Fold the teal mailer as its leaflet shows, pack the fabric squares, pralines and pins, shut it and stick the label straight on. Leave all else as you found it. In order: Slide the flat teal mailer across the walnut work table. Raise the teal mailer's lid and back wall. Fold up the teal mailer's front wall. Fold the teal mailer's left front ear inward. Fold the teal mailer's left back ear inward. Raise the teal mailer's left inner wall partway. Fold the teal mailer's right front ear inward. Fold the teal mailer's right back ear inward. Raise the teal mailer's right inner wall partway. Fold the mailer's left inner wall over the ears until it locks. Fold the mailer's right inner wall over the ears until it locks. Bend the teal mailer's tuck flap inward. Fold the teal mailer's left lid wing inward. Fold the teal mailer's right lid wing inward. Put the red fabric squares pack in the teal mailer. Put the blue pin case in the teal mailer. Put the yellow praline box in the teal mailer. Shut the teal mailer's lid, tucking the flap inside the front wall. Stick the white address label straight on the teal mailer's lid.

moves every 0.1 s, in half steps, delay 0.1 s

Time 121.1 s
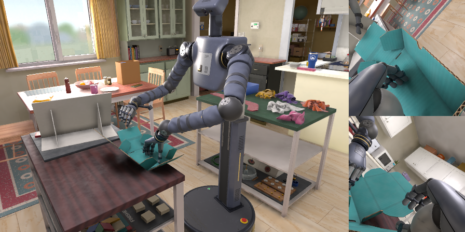C520 R432628574478566428513429431031t515525624i521570625m504570625r488572622l473574609e486604684 L471658532487599493553501415078t513501624i521408625m504408625r488408621l473406607e551579479

R508524430529468514500e421470450
R506524433537468512500e416460443
R500520447540470509500
R497514456539472505500
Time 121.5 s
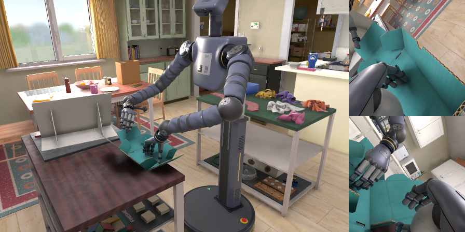C520 R435632559486578439539448424034t515523624i521571626m504571625r488572622l473574609e470598672 L471658532487599493553501415078t513501624i521408625m504408625r488408621l473406607e551579479

R493508468537474502500
R492506477533478499500
R491506482531478499500
R488506486529478497500
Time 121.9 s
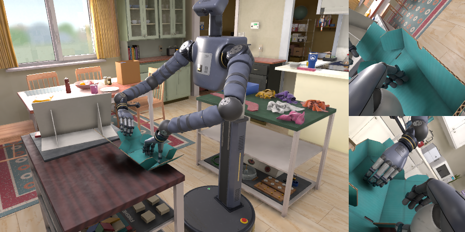C520 R434635553493592461556471422034t515523624i521571626m504571625r488572622l473574609e458590657 L471658532487599494553501415078t513501624i521408625m504408625r488408621l473406607e551579479

R486506490527478494500
R486508493527478494500
R484510494529476493500
R483512497528476491500
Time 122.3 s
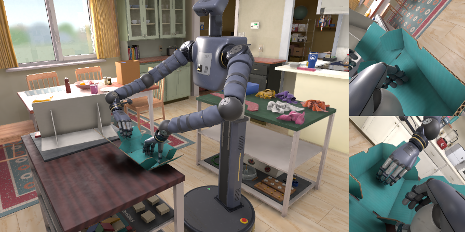C520 R432636552501598481568485428034t515523624i521571626m504571625r488572622l473574609e452583642 L471658532487599493553501415078t513501624i521408625m504408625r488408621l473406607e551579479

R489522495517486493500
R497534495
R501540497
R498542497
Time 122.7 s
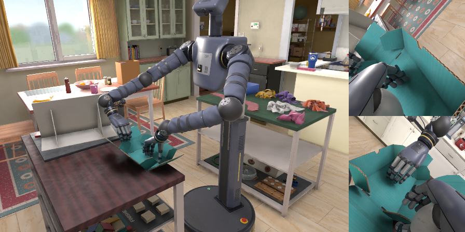C520 R431641552507600495575491435034t515523624i521571626m504571625r487572622l473574609e452580629 L471658532487599493553501415078t513501624i521408625m504408625r488408621l473406607e551579479

R498542494
R499538496
R499524496
hold
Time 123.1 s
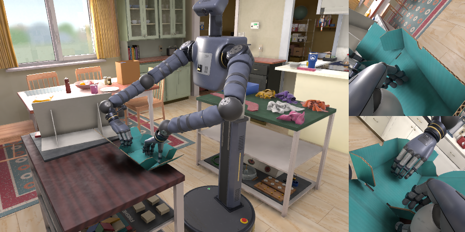C520 R431649552507600494575491435034t515523624i521571626m504571625r487572622l473574609e455582625 L471658532487599494553501415078t513501624i521408625m504408625r488408621l473406607e551579479

hold
hold
Rt501515500i501493500m500511500r500512501l503503500
Rt502521498i501486497m500515503r501515501l502511499
